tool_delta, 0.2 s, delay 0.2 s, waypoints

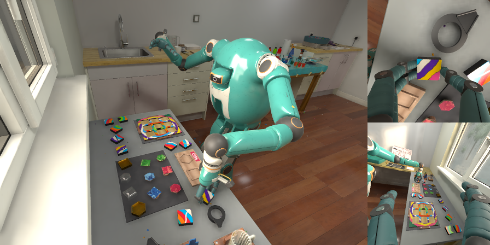R -102 229 1107, 18 13 -98, -92 -33 -21, 126, tips 0 -75 146, 12 74 147, -12 74 147. L 115 583 426, 0 100 1, -64 0 -77, 44, tips 0 31 145, 12 -30 146, -12 -30 147. Base. Camera 598, 3 54 84, 100 -6 0

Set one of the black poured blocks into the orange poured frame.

R500500500 L498499486499501499484t500489497i500509498m500509498
